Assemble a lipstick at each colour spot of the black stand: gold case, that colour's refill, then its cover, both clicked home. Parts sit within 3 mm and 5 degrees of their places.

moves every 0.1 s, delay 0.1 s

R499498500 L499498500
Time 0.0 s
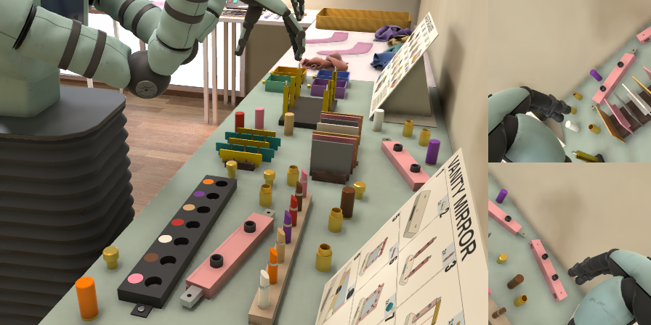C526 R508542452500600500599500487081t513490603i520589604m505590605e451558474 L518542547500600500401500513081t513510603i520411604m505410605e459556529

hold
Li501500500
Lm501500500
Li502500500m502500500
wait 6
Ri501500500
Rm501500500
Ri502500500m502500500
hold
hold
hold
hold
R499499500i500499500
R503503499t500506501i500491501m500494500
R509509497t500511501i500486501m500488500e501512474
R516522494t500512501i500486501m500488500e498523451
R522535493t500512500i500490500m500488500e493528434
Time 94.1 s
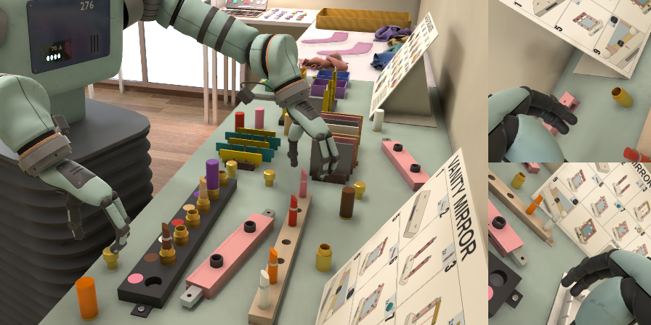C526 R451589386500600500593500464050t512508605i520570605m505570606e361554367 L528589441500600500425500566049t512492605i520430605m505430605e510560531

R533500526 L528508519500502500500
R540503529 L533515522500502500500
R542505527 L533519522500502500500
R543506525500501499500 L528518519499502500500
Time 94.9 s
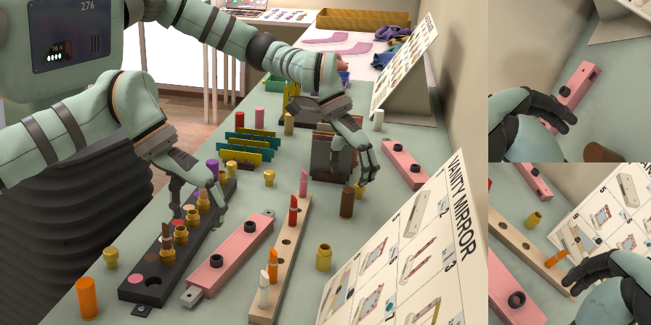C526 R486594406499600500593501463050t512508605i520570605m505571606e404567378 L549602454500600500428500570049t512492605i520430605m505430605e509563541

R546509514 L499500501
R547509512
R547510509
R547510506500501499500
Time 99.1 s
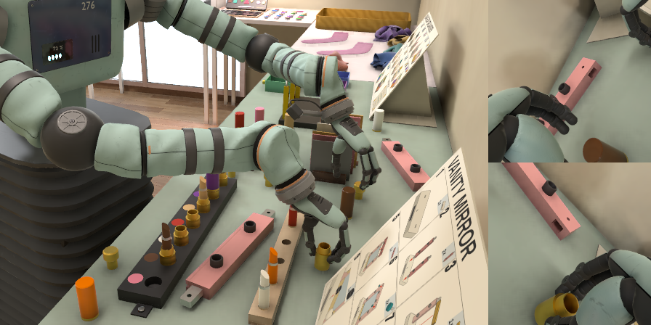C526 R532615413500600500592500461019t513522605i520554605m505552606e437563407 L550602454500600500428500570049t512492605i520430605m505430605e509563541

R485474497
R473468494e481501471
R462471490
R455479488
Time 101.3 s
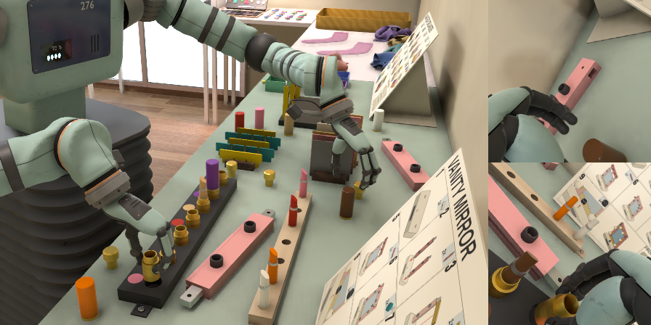C526 R464608396500600500592500462019t513522605i520554605m505552605e375569373 L549602454500600500428500570049t512492605i520430605m505430605e509563541

R501499501
hold
hold
hold
R499500501 L499506501t500495500i500505500m500505500
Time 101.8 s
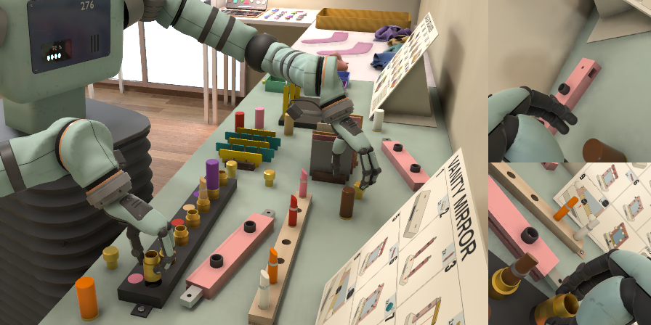C526 R465609396500600500592500462019t513522605i520554605m505552605e375569373 L549602454500600500428500570049t512492605i520430605m505430605e509563541

R499501500 L499515501
R499503500 L499521501i500505500m500505500
R500505500 L499522501t500496500i500505500m501505500
R500505501 L499516501t500496500i500505500m501505500
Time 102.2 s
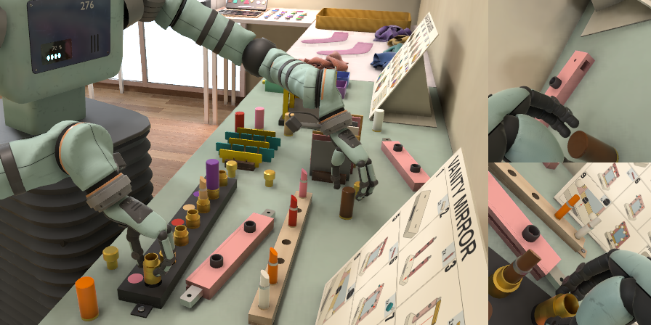C526 R465611396500600500592500462019t513522605i520554605m505552605e375570374 L549611454500600500428500570038t512487605i520435605m505436605e506567541

R499504501 L499508501t500496500i500505500m500505500
R499504501 Lt500496500i500505500m500505500
R499505501 L499499500t500495500i500505500m500505500
R499505501 Lt500495500i500505500m500505500
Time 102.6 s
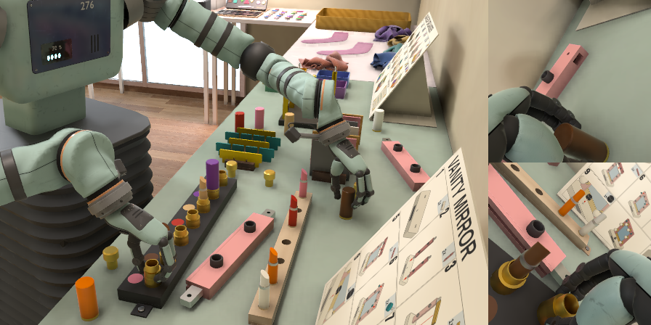C526 R465613396500600500592500462019t513522605i520554605m505552605e374572375 L549614455500600500428500570027t513482605i520442605m506443605e506568541

R499505500 Lt500495500i500505500m500505500
Lt500495500i500505500m500505500
Rt499511497i500495499 Lt500499500i500501500m500501500
Lt501494498i500502499m500501499
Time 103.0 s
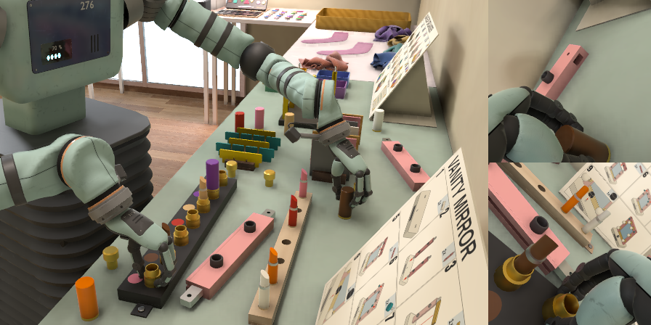C526 R465615396500600500592500462019t513521605i520553605m505552605e374572375 L549614455500600500428500570021t512480605i520445606m506446606e506568540

Lt501490497i500503498m500503498
Lt501487497i499505499m500505498
Lt501489497
Li499506499
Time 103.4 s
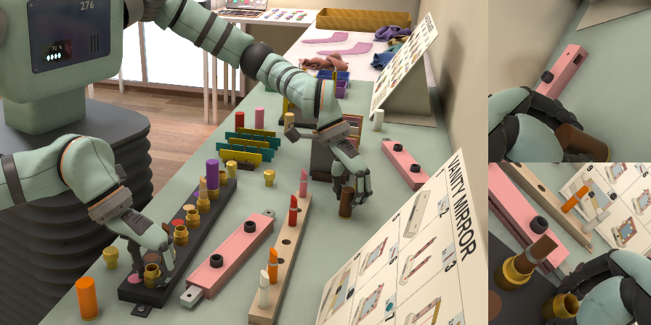C526 R464615396500600500592500462019t512521604i521553605m505552605e374572375 L549614454500600500428500570020t513477604i520444606m506446605e506568540

Li499507498m499506498
hold
hold
hold
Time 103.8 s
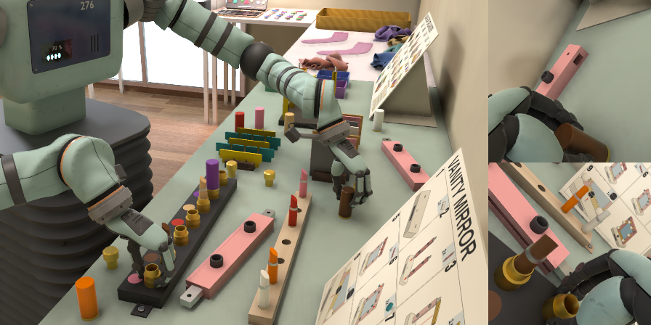C526 R464615396500600500592500462019t512521604i521553605m505552605e374572375 L549614454500600500428500570019t513478604i520445605m505447605e506568540

L500499501
hold
L499498501
L499498501
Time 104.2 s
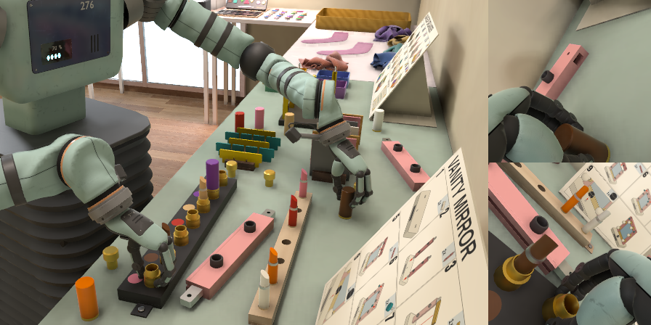C526 R464615396500600500592500462019t512521604i521553605m505552605e374572375 L549614455500600500428500570019t513478604i520445605m505447605e506568541

Rt501511498
Rt501506499i499498499m500497499 L498494501
Rt499500500i500499500m500499500 L494487500
R500498501t500499500i500501500m500501500 L484480498
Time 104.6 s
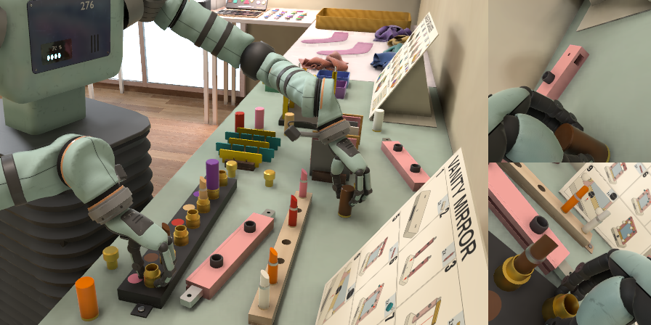C526 R465615396500600500592500462020t512521605i521553605m505552606e374572375 L548612455500600500428500570019t513478604i520445605m505447605e506567541

Rt500499500i500502500m500502500 L469475496
Rt500499500i500503500m500503500 L457475492
Rt500498500i500503500m500503500 L451479489
R499495500t500492500i500509500m500510500 L449482486
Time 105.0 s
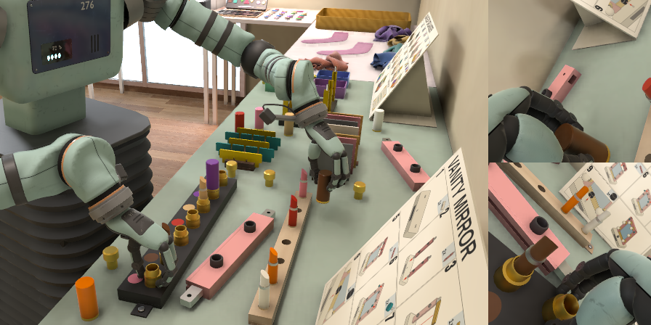C526 R465615396500600500592500462025t512519605i521556605m505555606e374572375 L532602451501600500428501570019t513478604i520445605m505447605e506567541

R499488500t500493500i500509500m500510500 L450484483
R501480497t501496500 L450485481
R505472490i499503500 L451486479
R509469480 L452487477e495502465
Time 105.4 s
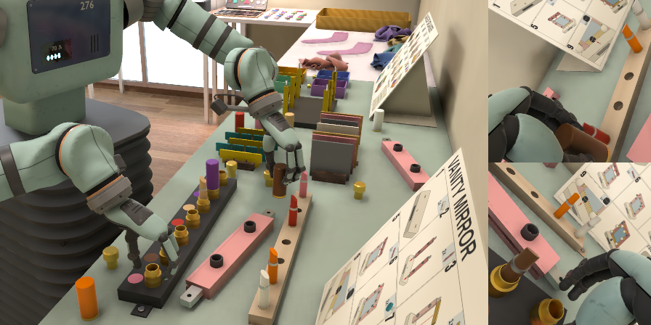C526 R466607394500600500592500462040t513513605i521565605m505565606e376568373 L510596442501600500428501570019t513478604i520445605m505447605e504570531

R513470469 L453488475
R516472463 L454488473
R518473461 L455488472500500501500
R517475463 L456489470t500490498m500504498
